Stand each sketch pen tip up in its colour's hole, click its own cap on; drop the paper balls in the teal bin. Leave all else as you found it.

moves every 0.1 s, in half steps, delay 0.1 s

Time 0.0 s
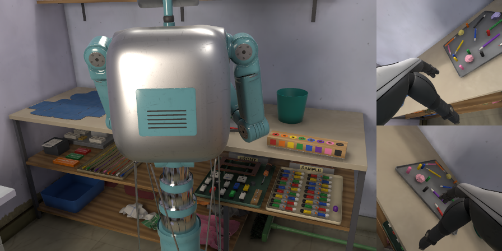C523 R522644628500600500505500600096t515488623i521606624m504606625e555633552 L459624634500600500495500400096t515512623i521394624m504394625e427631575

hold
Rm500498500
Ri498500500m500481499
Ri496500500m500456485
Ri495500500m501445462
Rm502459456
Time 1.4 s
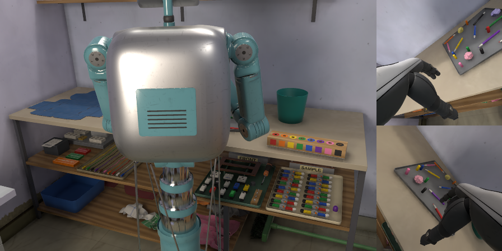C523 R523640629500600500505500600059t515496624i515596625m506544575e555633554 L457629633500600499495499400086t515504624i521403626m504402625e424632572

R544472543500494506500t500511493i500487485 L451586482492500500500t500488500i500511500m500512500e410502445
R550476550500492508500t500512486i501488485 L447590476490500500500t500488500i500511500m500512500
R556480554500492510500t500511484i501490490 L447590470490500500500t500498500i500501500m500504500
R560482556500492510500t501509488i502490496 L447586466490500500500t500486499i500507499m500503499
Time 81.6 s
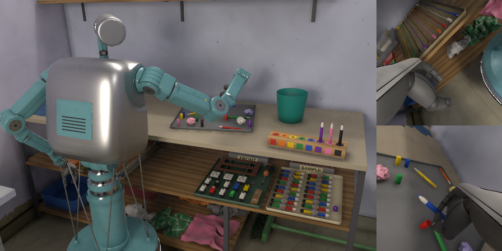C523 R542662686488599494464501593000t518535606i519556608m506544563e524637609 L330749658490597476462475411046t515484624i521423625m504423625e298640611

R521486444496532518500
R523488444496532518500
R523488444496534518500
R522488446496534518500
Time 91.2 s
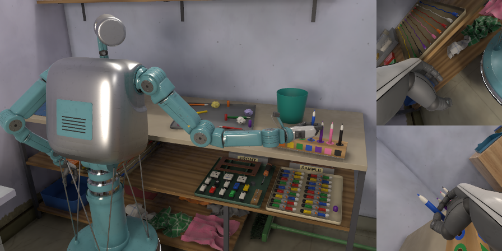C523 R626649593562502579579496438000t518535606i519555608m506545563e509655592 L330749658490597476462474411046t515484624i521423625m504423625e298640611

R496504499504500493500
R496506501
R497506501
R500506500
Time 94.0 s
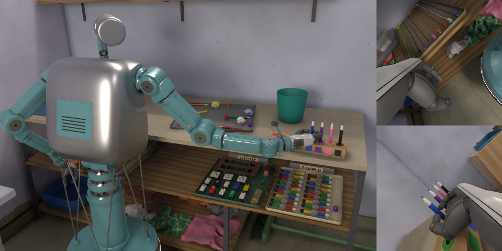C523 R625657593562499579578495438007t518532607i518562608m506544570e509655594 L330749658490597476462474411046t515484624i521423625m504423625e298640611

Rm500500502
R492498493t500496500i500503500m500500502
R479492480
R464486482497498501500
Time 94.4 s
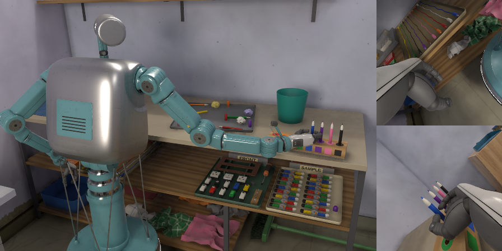C523 R624657592562499579578495438009t518530607i518564608m506544573e509655594 L330749658490597476462474411046t515484624i521423625m504423625e298640611

R452480499497494503500
R438480521494490504500
R428486539492486506500
R422492552491482508500
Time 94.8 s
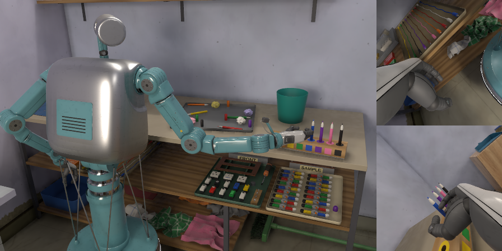C523 R612653593558504581582495442011t518528607i518565608m506544574e499662591 L330749658490597476462474411046t515484624i521423625m504423625e298640611

R420496557489478507500
R420500562485476508500e447522495
R424504563482472509500e457514490
R433504562480470508500
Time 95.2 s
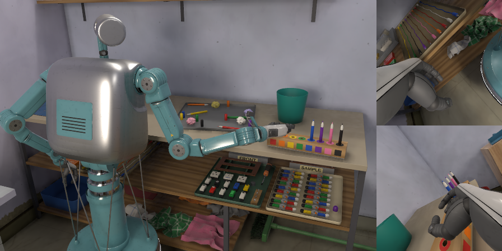C523 R595653606544515588590495456012t518528607i518565608m506544574e485669590 L330749658490597476462474411046t515484624i521423625m504423625e298640611

R442504561480468508500
R449504557480468508500
R456504555479468506500
R461504552478470503500
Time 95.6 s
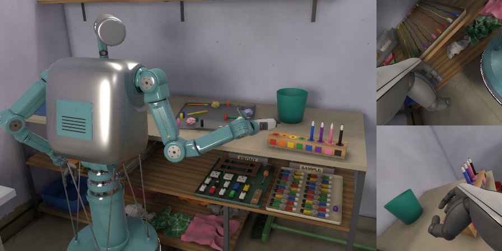C523 R581655621519533592598496481012t518528607i518565608m506544574e480669584 L330749658490597476462474411046t515484624i521423625m504423625e298640611

R466502552478470503500
R470502551478470503500
R475502551478470501500
R478504547479470499500
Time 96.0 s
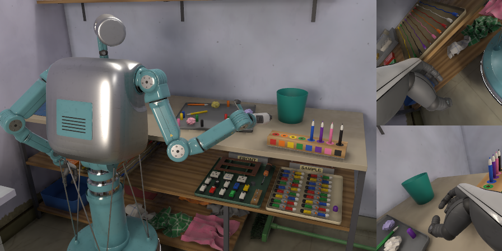C523 R573656632499548587600496503012t518528607i518565608m506544574e484666580 L330749658490597476462474411046t515484624i521423625m504423625e298640611

R480504548479470499500
R484502547480470497500
R486502548479470495500
R488502549479472495500
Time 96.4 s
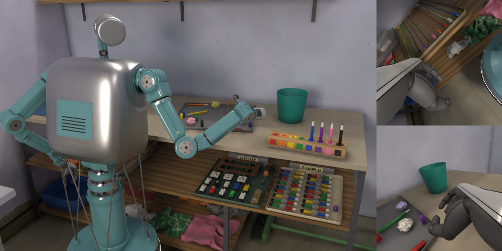C523 R569657640483560578597497523012t518528607i518565608m506544574e490663578 L330749658490597476462474411046t515484624i521423625m504423625e298640611

R490502547479472495500
R491502546481470494500
R491502546482470492500
R493502546480472489500
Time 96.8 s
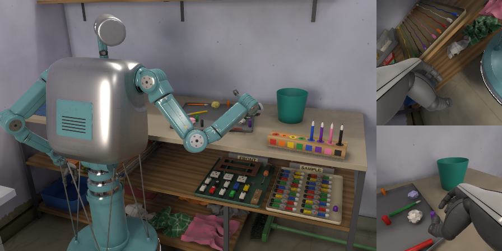C523 R566659650471572563590498545012t518528607i518565608m506544574e500657578 L330749658490597476462474411046t515484624i521423625m504423625e298640611

R493504546480472489500e541474522
R496504545483470488500
R496502545484470486500
R496502545484472486500
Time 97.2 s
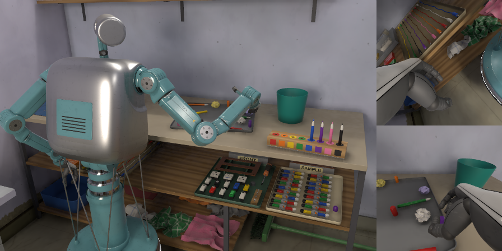C523 R565660659465583544577498563012t518528607i518565608m506544574e509651582 L330749658490597476462474411046t515484624i521423625m504423625e298640611

R496504545485472487500
R496504543486470485500
R496504543487470483500
R498504544487472483500
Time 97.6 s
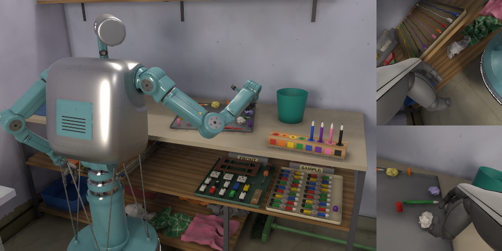C523 R564661668467591527561499579012t518528607i518565608m506544574e517645588 L330749658490597476462474411046t515484624i521423625m504423625e298640611

R498504544489472484500
R498506544489472482500
R498506544492470480500
R498506544492470480500
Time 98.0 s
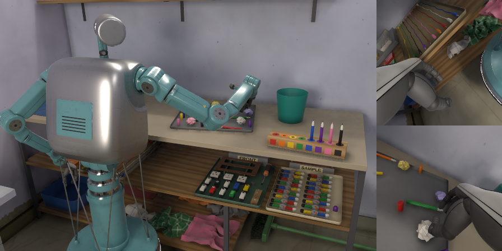C523 R564662677476596512543500590012t518528607i518565608m506544574e523639596 L330749658490597476462474411046t515484624i521423625m504423625e298640611

R496510543492472480500
R497512539494474481500
R497514533497478484500
R498518525498484487500
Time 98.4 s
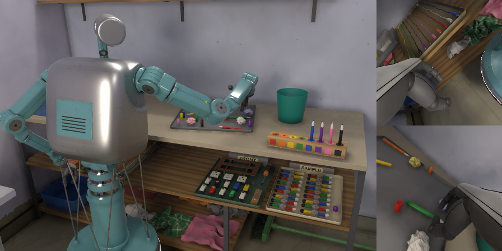C523 R564665686488599502523500597012t518528607i518565608m506544574e524636606 L330749658490597476462474411046t515484624i521423625m504423625e298640611

R499524516499488491500
R499520508
R499510502
R498502499500500500500
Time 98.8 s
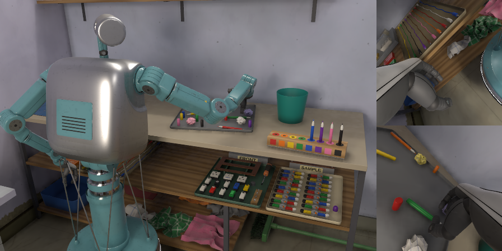C523 R564669688493600501516500599012t518528607i518565608m506544574e524637609 L330749658490597476462474411046t515484624i521423625m504423625e298640611

hold
R500500500
R502508501
R502522501
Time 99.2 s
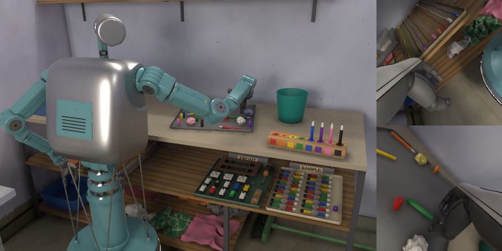C523 R564669688493600501516500599012t518528607i518565608m506544574e524637609 L330749658490597476462474411046t515484624i521423625m504423625e298640611

R499532502501498498500
R500532500
R502528501500500500500
R500520500
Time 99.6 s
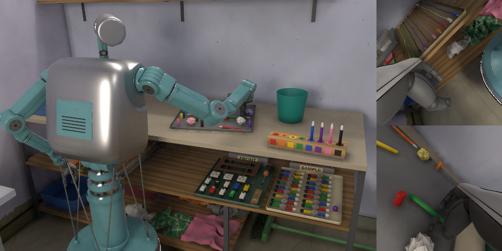C523 R564675689494600501515500599012t518528607i518565608m506544574e522639609 L330749658490597476462474411046t515484624i521423625m504423625e298640611

R500512500
R500508500
hold
R500502500
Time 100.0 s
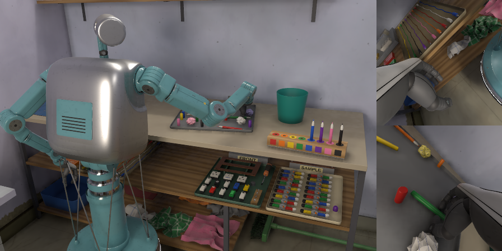C523 R564678689493600501515500599012t518528607i518565608m506544574e522640609 L330749658490597476462474411046t515484624i521423625m504423625e298640611

Rt500503500i500497500
Rt499505500i500494500
hold
Rt500503500i501494500
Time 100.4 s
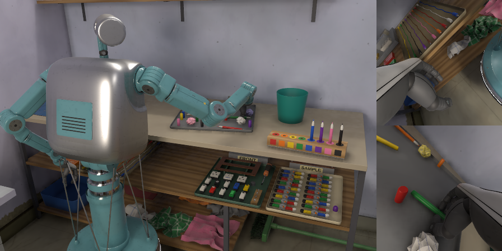C523 R564678689493600501515500599007t517531607i518561608m506544574e522640609 L330749658490597476462474411046t515484624i521423625m504423625e298640611

Ri501494500
Rt501502500i501494500
Rt500498499i500499499
Rt501504496i501496496m500500498
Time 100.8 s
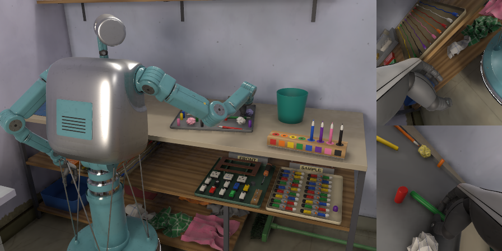C523 R564678689493600501515500599002t518533607i519556609m506544574e522640609 L330749658490597476462474411046t515484624i521423625m504423625e298640611

Rt501510494i502491493m500500497
Rt501514493i502488493m500500497
Rm500500497
Rt501513494i502487492m500500497
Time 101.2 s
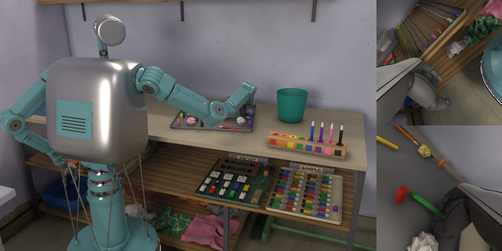C523 R564678689493600501515500599000t518535605i520555607m507544571e522640609 L330749658490597476462474411046t515484624i521423625m504423625e298640611

Rm500500497
Rm500500497
Rm500500497
R500496500
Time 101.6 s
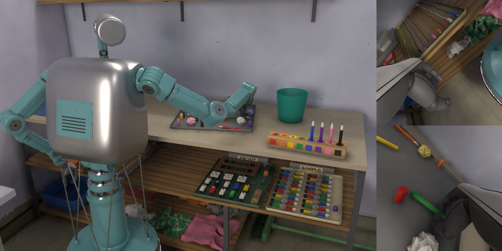C523 R564678689493600501515500599000t518535605i519555608m507544567e522640609 L330749658490597476462474411046t515484624i521423625m504423625e298640611

R501476498i503486492m500500497
R501452496501500496500
R506428489499500489500
R512416477497500482500m500501498
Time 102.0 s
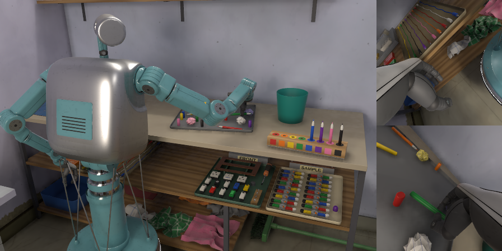C523 R564671688495600501515500599000t518535606i519555608m507544564e523639609 L330749658490597476462474411046t515484624i521423625m504423625e298640611

R519412462497500478500
R525418449496500475500
R533426439494500473500
R536432432495500471500
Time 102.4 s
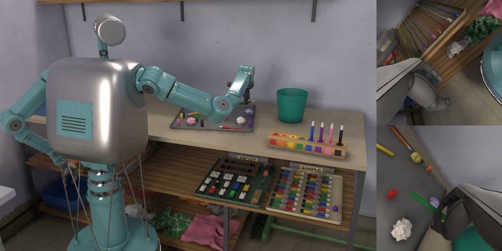C523 R571651677516599498516500599000t518535606i519555608m507545563e528630598 L330749658490597476462474411046t515484624i521423625m504423625e298640611

R537438426495500471500
R540442425496500469500
R541446427496500469500e496486448
R541448427496500469500
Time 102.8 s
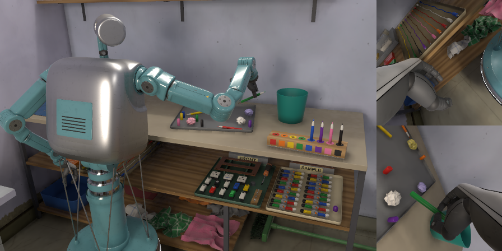C523 R580638661538592495515499599000t518535606i519555608m507545563e528624585 L330749658490597477462475411046t515484624i521423625m504423625e298640611

R542450425496500469500
R541450421494500468500
R541452421494500466500
R543452422494500466500
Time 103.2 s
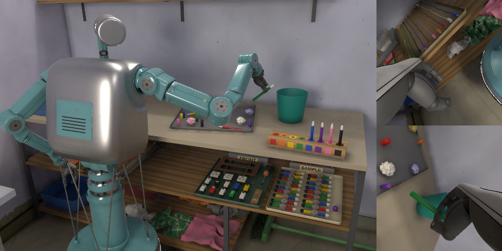C523 R588628646556582493515499599000t518535606i519555608m507545563e526626579 L330749658490597477462475411046t515484624i521423625m504423625e298640611

R543454422494502466500
R543454422494502466500
R546456420494500466500
R546460418494500466500
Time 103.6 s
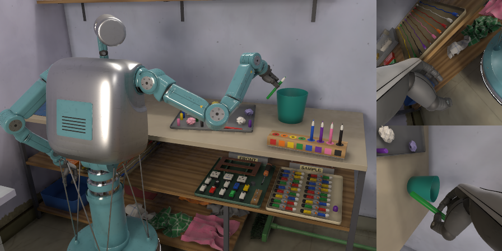C523 R598617629575565490515498599000t518535606i519555608m507545563e523631575 L330749658490597476462475411046t515484624i521423625m504423625e298640611

R548468415494502466500
R549478415494502466500
R549504417496500467500
R546532420496500469500
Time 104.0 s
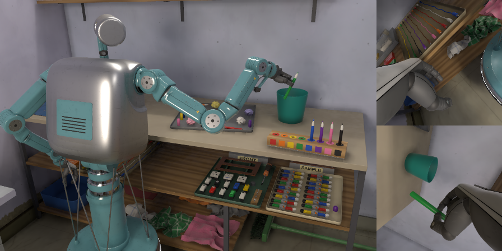C523 R611611609590542488514498599000t518535606i519555608m507545563e518637572 L330749658490597476462475411046t515484624i521423625m504423625e298640611

R536564436496502469500
R525588456496502469500t501512494i503486490
R515600473494500473500
R510600484496500475500
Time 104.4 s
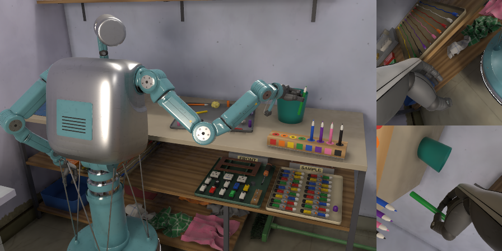C523 R617624598596524486514498599000t518535606i519555608m507545563e510646572 L330749658490597476462474411046t515484624i521423625m504423625e298640611

R505586491497500478500e458542513
R502570494497500484500
R501552498499500489500
R500540500
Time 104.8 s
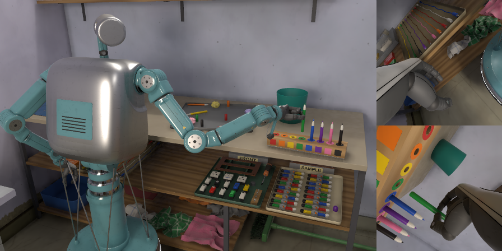C523 R618641596599510486514498599000t518535606i519555608m507545563e501655573 L330749658490597476462474411046t515484624i521423625m504423625e298640611

R499522502499500497500
hold
R500500500
hold
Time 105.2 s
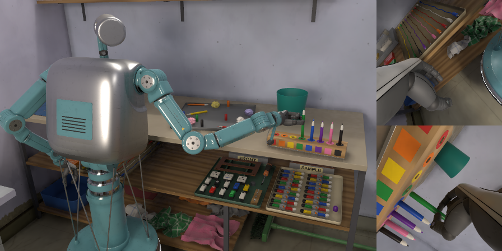C523 R618645596599508486514498599000t518535606i519555608m507545563e499657574 L330749658490597476462474411046t515484624i521423625m504423625e298640611

hold
R502502501502500501500
R502504501503500503500
R502506501
R500506500
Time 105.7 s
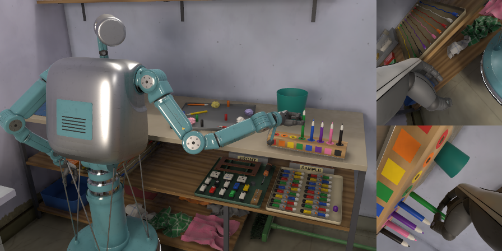C523 R618646596599509486514497599000t518535606i519555608m507545563e499657574 L330749658490597476462474411046t515484624i521423625m504423625e298640611

R500508500
R500508500
R500506500
R500506500
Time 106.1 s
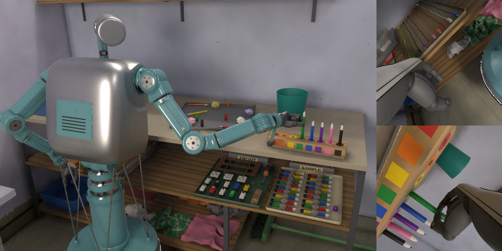C523 R618647596599509486514497599000t518535606i519555608m507545563e499657574 L330749658490597476462474411046t515484624i521423625m504423625e298640611

R500506500
R500506500
R499504502
hold
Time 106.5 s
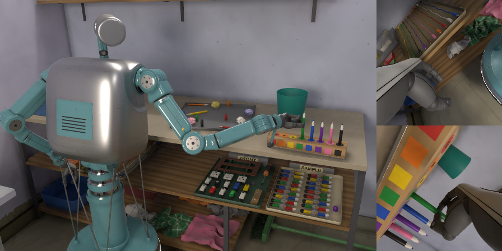C523 R618649596599509486514497599000t518535606i519555608m507545563e499657575 L330749658490597476462474411046t515484624i521423625m504423625e298640611

R500500500
hold
hold
R500508500
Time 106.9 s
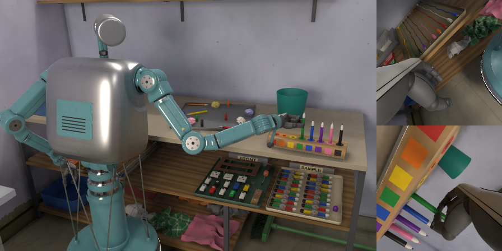C523 R618649596599509486514497599000t518535606i519555608m507545563e499657575 L330749658490597476462474411046t515484624i521423625m504423625e298640611

R500518500
R500526500
R500528500t501509496i502489492
R500522500t501503499i501496498
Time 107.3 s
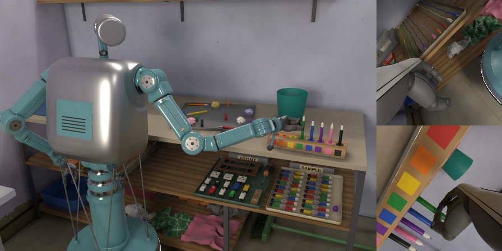C523 R618653596599509486514497599000t518535606i519555608m507545563e498658575 L330749658490597476462474411046t515484624i521423625m504423625e298640611

R500516500t500499500i500501500
Rt500499500
Rt500498500i500502500
Rt500497500i500502500
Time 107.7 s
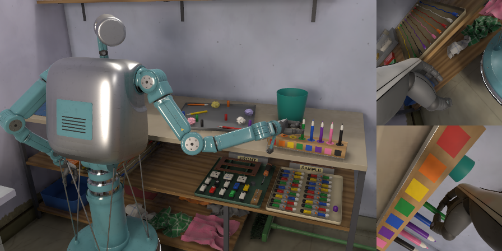C523 R618656596599509486514497599003t518533606i519557609m507545563e498659576 L330749658490597476462474411046t515484624i521423625m504423625e298640611

Rt500496500i500503500
Ri499503499m500500501
Rt499500500i499504499m500499505
Rt500502500m500499506
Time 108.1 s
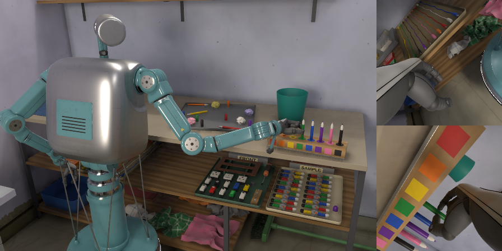C523 R618656596599509486514497599008t518530606i519560608m507545564e498659576 L330749658490597476462474411046t515484624i521423625m504423625e298640611

Rm500500506
Rm500500506
Rt500501500m500499505
hold
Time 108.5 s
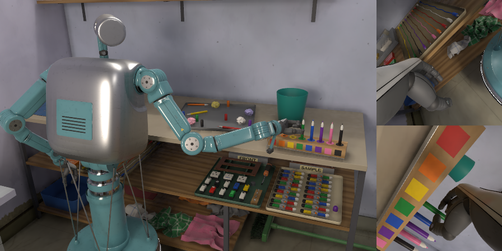C523 R618656596599509486514497599007t518531606i518562608m507544571e498659576 L330749658490597476462474411046t515484624i521423625m504423625e298640611

Rt500498500i499502500m500500502
R487488502t500497500i499503500
R470474507500498500500
R457452515499492502500
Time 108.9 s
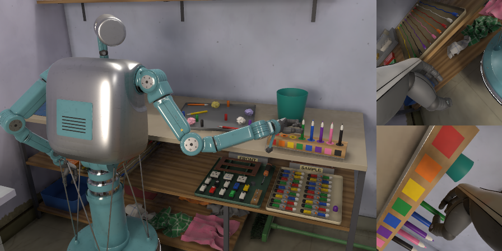C523 R616654597599509486514497599010t518530606i518565608m507544574e497659576 L330749658490597476462474411046t515484624i521423625m504423625e298640611

R449436525501484504500t500499500
R442434540501480509500e489496477
R435444554501478511500e491498484
R430464565499478515500e492498487
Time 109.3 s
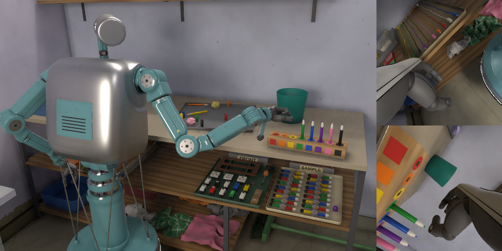C523 R605641604599514498503497600011t518529606i517565608m507544574e493659570 L330749658490597476462475411046t515484624i521423625m504423625e298640611

R427480573498478518500e493498489
R428492575497480522500e499496496
R428498575496480526500e505494497
R428504577494482530500e515492501
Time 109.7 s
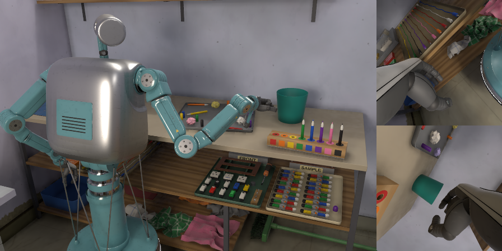C523 R587638622594531514486499599011t518529606i517565608m507544574e491658568 L330749658490597476462474411046t515484624i521423625m504423625e298640611

R430506578494484532500
R432508576493486534500
R433510575493488534500
R433512575492488535500
